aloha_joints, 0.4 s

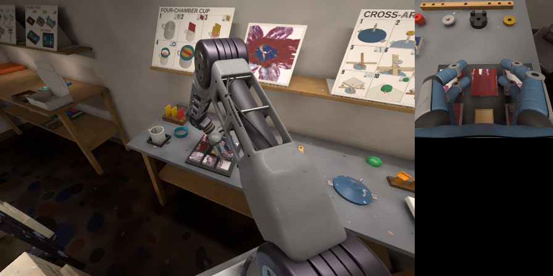R joints 1 59 87 145 -72 64, 778 -148 49, -47 -53 -70, -74 67 -1, 59, tips 18 -37 147, 18 38 146, -18 36 147, -18 -36 147. Torso joints 445. Base. Head -20 40. Camera 275 161 625, 72 -26 -64, -35 -94 0
[0.022, 1.022, 1.512, 2.532, -1.250, 1.112, 0.47, 0.018, -0.037, 0.147, 0.018, 0.038, 0.146, -0.018, 0.036, 0.147, -0.018, -0.036, 0.147, 0.445, 0.000, 0.000, 0.000, -0.353, 0.699]

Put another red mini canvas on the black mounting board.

[0.022, 1.011, 1.518, 2.530, -1.252, 1.107, 0.47, 0.018, -0.037, 0.147, 0.018, 0.038, 0.146, -0.018, 0.040, 0.147, -0.018, -0.037, 0.147, 0.445, 0.000, 0.000, 0.000, -0.353, 0.699]
